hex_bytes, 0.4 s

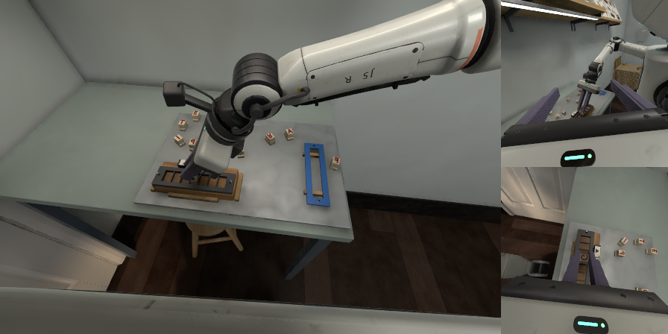R -134 358 258, -55 83 12, 12 -6 99, 21. L -280 95 125, 84 18 51, 52 -6 -85, 128. Base. Camera 442, 0 80 59, 100 0 0

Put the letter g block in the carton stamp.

7BC7DC86D800800800FFF800800800800800800000800800800
